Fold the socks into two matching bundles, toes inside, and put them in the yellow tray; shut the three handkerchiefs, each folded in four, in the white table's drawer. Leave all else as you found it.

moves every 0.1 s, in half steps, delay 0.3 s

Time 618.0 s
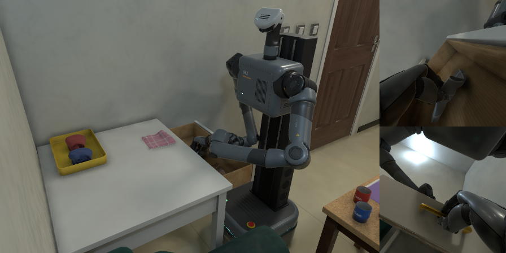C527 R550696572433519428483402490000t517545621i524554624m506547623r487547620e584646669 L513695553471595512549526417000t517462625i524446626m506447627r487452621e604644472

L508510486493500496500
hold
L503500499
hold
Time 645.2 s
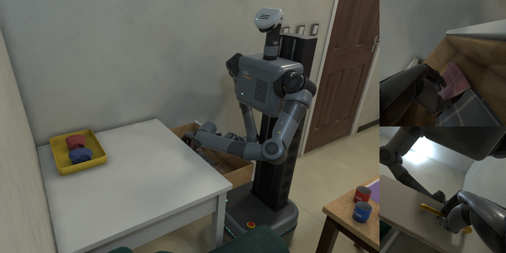C527 R550695572433518428483402491000t517545621i524554624m506547623r487547620e584646669 L502698570478597508550518415031t517477624i526429624m506429624r485429621e585648485

L503478495
L501466498
Ri499485493 L501456498
L502442501
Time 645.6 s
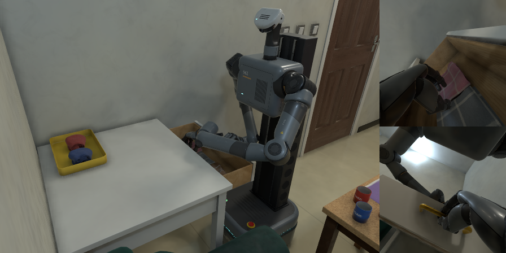C527 R550695572433519428483402490000t517545621i524554624m506547623r487547620e584646669 L504696567478597508550518415031t517477624i526429624m506429624r485429621e587647482

L502432501
Rt505525487 L502428501e481474486
L502426501
L502426501
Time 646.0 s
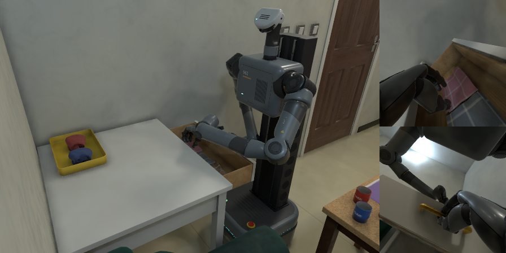C527 R550695572433518428483402490000t517545621i524554624m506547623r487547620e584646669 L504685567478597508550518415031t517477624i526429624m506429624r485429621e586645480

L502432501
L500456500
hold
Rr500498499 L502498501
